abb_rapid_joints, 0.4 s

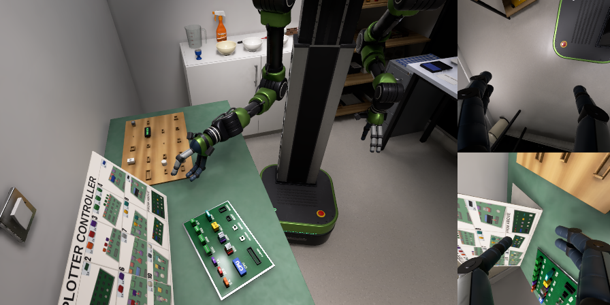R joints 25 -13 113 -58 -16 -127, 512 -488 946, 58 -52 -63, -52 37 -77, 69, tips 0 -44 145, 12 42 146, -12 42 147. L joints 0 -52 138 0 -105 0, 163 221 833, 37 0 -93, -93 0 -37, 126, tips 0 75 145, 12 -74 147, -12 -74 147. Torso joints 644. Base. Camera 1067 -227 1594, -71 -13 -69, -14 99 -4
T_ROB_R: MoveAbsJ [25.2,-13.3,113.0,-57.9,-16.4,-126.6], vmax, fine, tool0;
T_ROB_R: g_MoveTo 68.8;
T_ROB_R: Set_thumb [0.0,-43.6,145.2];
T_ROB_R: Set_index [11.5,42.3,146.4];
T_ROB_R: Set_middle [-11.5,42.2,146.6];
T_ROB_L: MoveAbsJ [0.3,-52.0,138.4,-0.1,-105.0,-0.4], vmax, fine, tool0;
T_ROB_L: g_MoveTo 126.1;
T_ROB_L: Set_thumb [0.0,75.2,145.4];
T_ROB_L: Set_index [11.5,-74.1,146.5];
T_ROB_L: Set_middle [-11.5,-74.1,146.5];
Set_torso [643.7];
Set_base [0.0,0.0,0.0];

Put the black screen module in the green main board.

T_ROB_R: MoveAbsJ [54.4,-18.8,112.3,-78.4,21.3,-119.0], vmax, fine, tool0;
T_ROB_R: g_MoveTo 68.6;
T_ROB_R: Set_thumb [0.0,-43.8,145.2];
T_ROB_R: Set_index [11.5,41.5,146.7];
T_ROB_R: Set_middle [-11.5,42.5,146.6];
T_ROB_L: MoveAbsJ [0.1,-52.0,138.4,-0.1,-105.0,-0.2], vmax, fine, tool0;
Set_base [0.1,0.1,0.0];
